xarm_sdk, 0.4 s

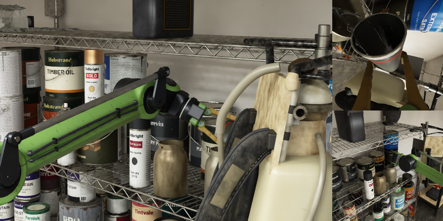R 806 -122 1672, 45 -77 -45, 48 -21 85, 78. Camera -363 -938 1990, 72 68 -17, 69 -72 1
arm.set_servo_cartesian([805.6, -121.9, 1672.4, 117.8, 15.8, 38.7])
arm.set_gripper_position(691)

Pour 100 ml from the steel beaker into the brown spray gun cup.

arm.set_servo_cartesian([806.2, -120.2, 1675.7, 116.2, 17.2, 38.2])
arm.set_gripper_position(612)
